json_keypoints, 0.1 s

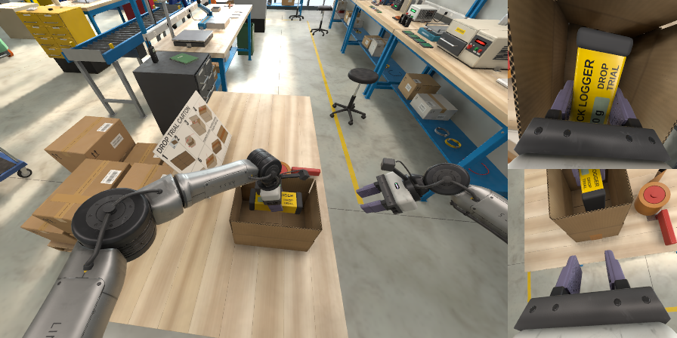R 437 -386 235, 23 67 -71, 95 -32 0, 40. L 532 -157 164, -9 -27 -96, -95 30 1, 55. Base. Head -12 50. Camera 235 -16 704, 63 -13 -77, -21 -98 0
{"right": {"points": [410.3, -466.6, 320.0, 409.0, -376.8, 235.0, 465.9, -395.9, 235.1]}, "left": {"points": [543.1, -123.7, 278.5, 496.0, -145.3, 163.9, 567.4, -167.9, 163.3]}, "base": [0.0, 0.0, 0.000], "head": [-0.210, 0.873]}

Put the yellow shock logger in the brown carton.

{"right": {"points": [410.8, -466.7, 320.1, 409.5, -376.8, 235.1, 466.4, -395.9, 235.3]}, "left": {"points": [542.2, -123.2, 226.4, 500.3, -146.4, 111.6, 562.8, -166.3, 111.5]}, "base": [0.1, 0.1, 0.000], "head": [-0.212, 0.872]}
